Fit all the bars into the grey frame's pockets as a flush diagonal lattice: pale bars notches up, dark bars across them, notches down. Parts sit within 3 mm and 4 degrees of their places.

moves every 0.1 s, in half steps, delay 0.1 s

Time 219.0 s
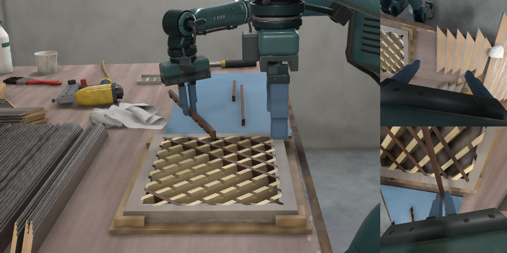C518 R497608607508600503405509469008e547551657 L527564451499600499494499400110e590533418

R520498377501478496500
R521500380501478496500
R521500380502480497500
R520500377502480497500
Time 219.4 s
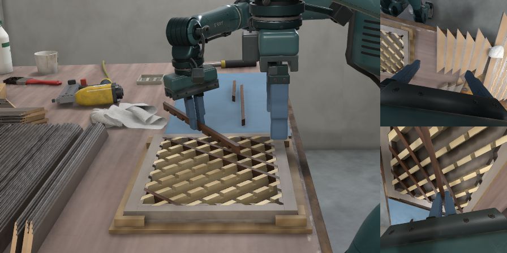C518 R501608581511599506412513454008e536552641 L527564451499600499494499400110e590533418

R519502379502480497500
R520504382502480497500
R517506392501482498500
R515510408501484498500
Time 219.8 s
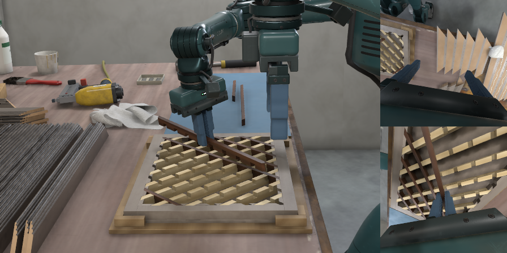C518 R506608555513599510420516442008e530552617 L527564451499600499494499400110e590533418

R510516440500490497500
R506520469498494499500
R501522488
R500522497
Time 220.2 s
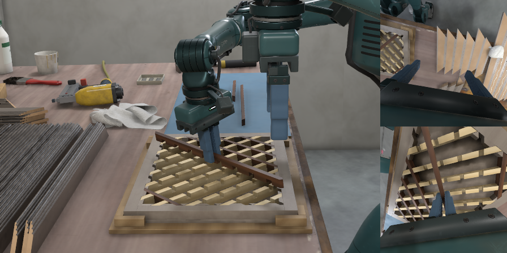C518 R508611540513598512426518435008e530554604 L527564451499600499494499400110e590533418

R500518500
R500514500
R500508500
R500504500
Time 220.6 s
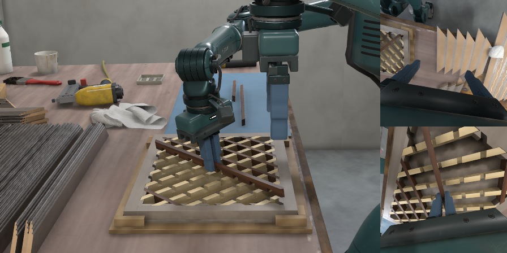C518 R508615540513598511426517435008e530555603 L527564451499600499494499400110e590533418

R500502500
hold
hold
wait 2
R499508502
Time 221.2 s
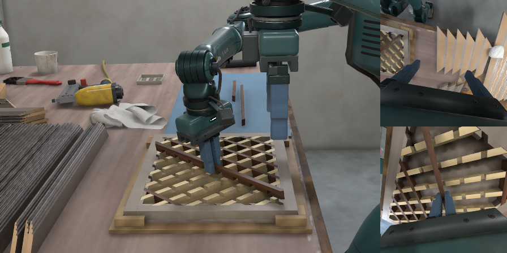C518 R508616540513598511426517435008e530556603 L527564451499600499494499400110e590533418

R499518502
R499520502498500499500
R500514500
R498510499
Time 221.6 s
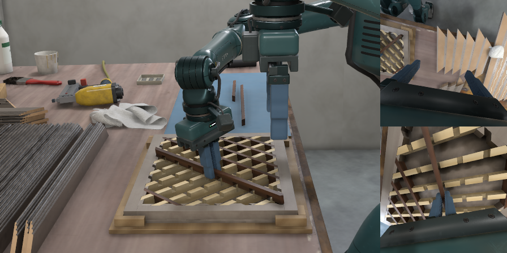C518 R508619540514598511426517435008e530557603 L527564451499600499494499400110e590533418

R498510496
R496508495500502503500
R496506495497502508500
R497504498492500511500
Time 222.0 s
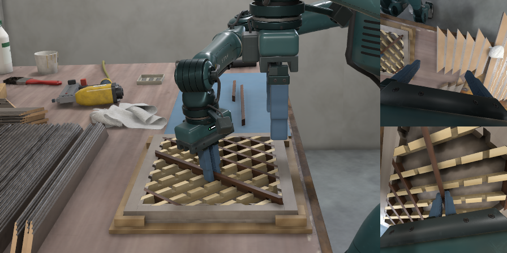C518 R508620539513599510426516435008e530558602 L527565451499600499494499400110e590533418

R497506498488500513500
R498506499486500515500
R500506500488500513500
R500508500493500510500
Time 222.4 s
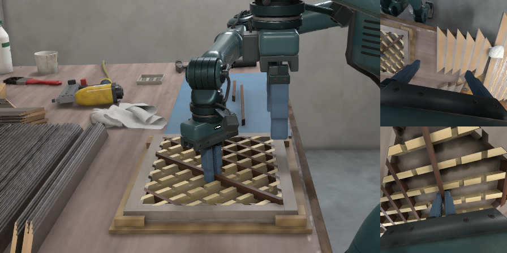C518 R508621539503600502425503434008e530559608 L527564451499600499494499400110e590533418

R500508500498500503500
R500508500
R500510500
hold
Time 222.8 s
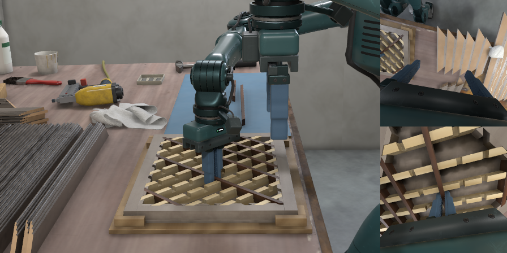C518 R508623540500600500425500434008e531560611 L527564451499600499494499400110e590533418

hold
R500504500498500499510
R500504500498500499509
hold
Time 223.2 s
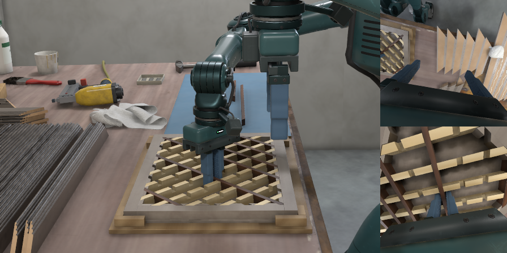C518 R508624540501600499425500434017e531560611 L527564451499600499494499400110e590533418

hold
R500496500
R500482500
R502462504
R507436523500504500503
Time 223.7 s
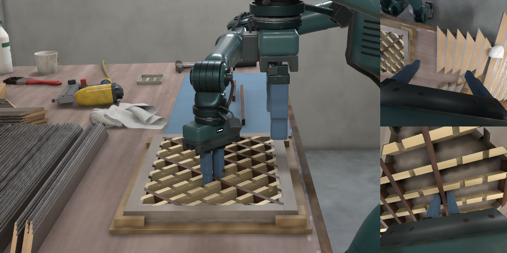C518 R508622539501600499425500434017e531559611 L527564451499600499494499400110e590533418

R515422549500508500500
R524440581500512500500
R532466607500514500500
R535486619501516498500
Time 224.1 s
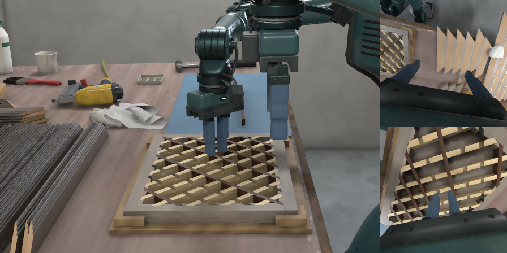C518 R511608550500600499421499438020e531553623 L527564451499600499494499400110e590533418

R536496621501516498500
R538500622501518498500
R537502623501518498500
R535502622501516498500
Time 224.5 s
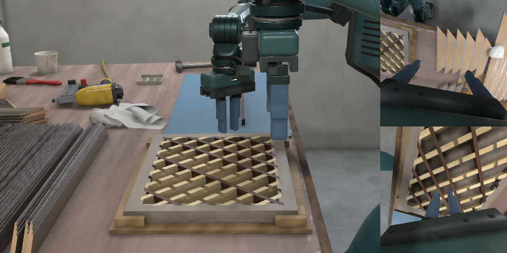C518 R518606576500600499414499448020e540552648 L527564451499600499494499400110e590533418

R535502622501516498500
R537502623500518500500
R537502623500518500500
R536500621501516498500
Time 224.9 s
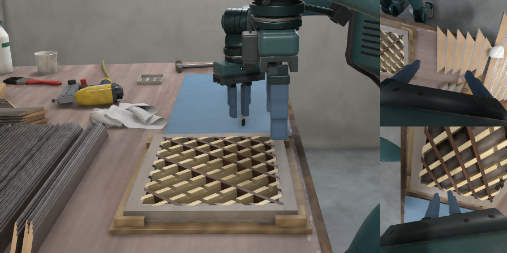C518 R527606606499600499408499461020e566550674 L527564451499600499494499400110e590533418

R536500621501516498500
R536500621501516498500
R535502622501516498500
R536502621501518498500
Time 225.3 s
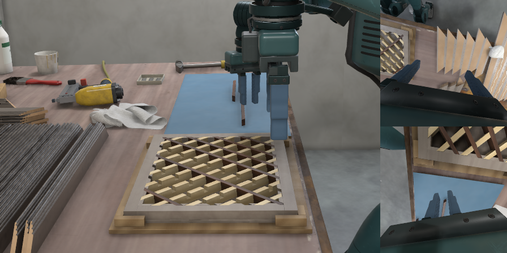C518 R533606629500600499404500471020e586548683 L527564451499600499494499400110e590533418

R536500621502518501500
R536498621502516501500
R536500621501516498500
R535500619501516498500
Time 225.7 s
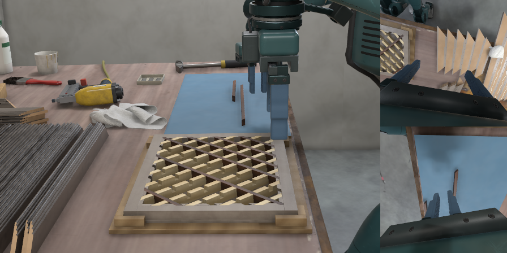C518 R541606655499600500401499484020e610543686 L527564451499600499494499400110e590533418

R535500619500516500500e559490492
R536500621500518500500e550496490
R536500618503518500500e536498492
R532502607503514500500
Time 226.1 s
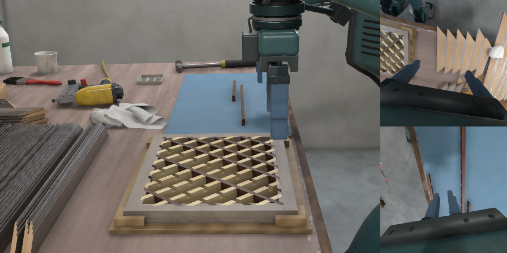C518 R549606682500600499400499497020e623541684 L527564451499600499494499400110e590533418

R527504591500512500500
R519506565500510500500
R511506538
R504514515
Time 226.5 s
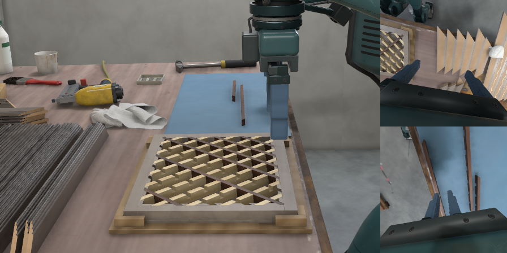C518 R554607701499600500400500506020e627540683 L527564451499600499494499400110e590533418

R500520503
R500518500
R500514500
R500510500
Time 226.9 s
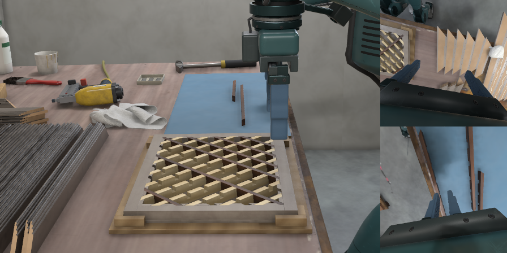C518 R555610703500600500400500507020e626540683 L527564451499600499494499400110e590533418

R500506500
hold
hold
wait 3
R516508499500502500500
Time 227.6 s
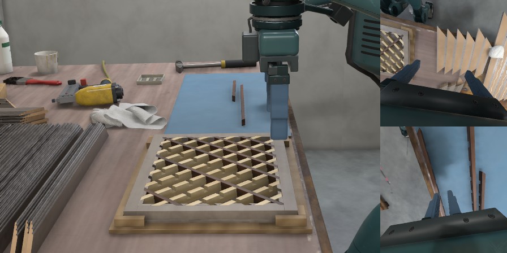C518 R555612703500600500400500507020e626540684 L527564451499600499494499400110e590533418

R530516497
R527528498
R517536498498500499500
R508542499
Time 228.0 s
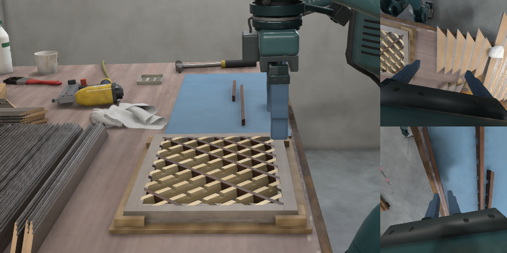C518 R559615703499600500400499508020e629539683 L527564451499600499494499400110e590533418

R502540501
R500530500
R500518500
R500508500
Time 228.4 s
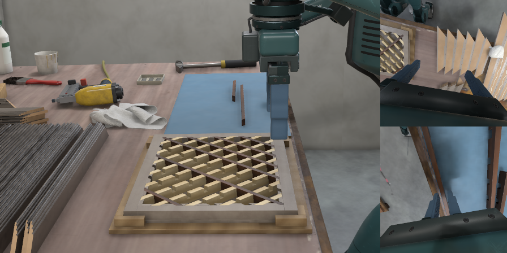C518 R561624703500600499400500508020e626539683 L527564451499600499494499400110e590533418

hold
hold
R500500500500500500480
hold
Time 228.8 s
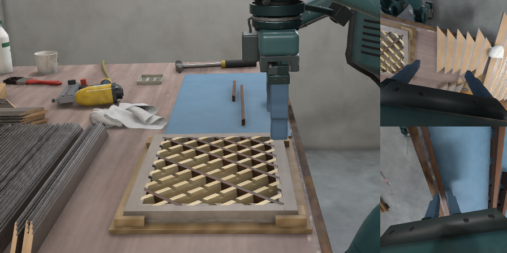C518 R560625703500600499400500508020e626539683 L527564451499600499494499400110e590533418

hold
hold
hold
hold
R500482500e508508499
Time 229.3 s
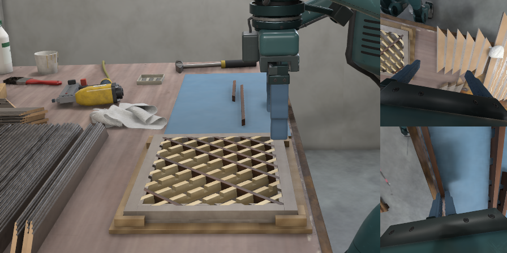C518 R561625703500600499400500508008e626539683 L527564451499600499494499400110e590533418

R498460496500502500500
R493436480502508501500
R484424455502518501500
R472440424500530503500
